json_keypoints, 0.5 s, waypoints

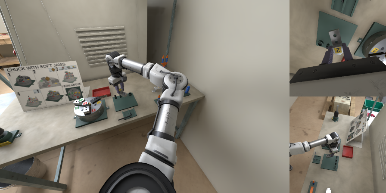R 807 69 122, 1 0 -100, -70 72 -1, 30. Base. Camera 253 -14 546, 73 -12 -67, -16 -99 0
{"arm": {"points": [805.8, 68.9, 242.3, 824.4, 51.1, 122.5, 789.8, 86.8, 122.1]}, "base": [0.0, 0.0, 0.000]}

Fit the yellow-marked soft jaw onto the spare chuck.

{"arm": {"points": [783.7, 160.6, 283.0, 794.7, 161.3, 163.1, 774.7, 161.6, 162.9]}, "base": [-0.1, 0.2, 0.000]}
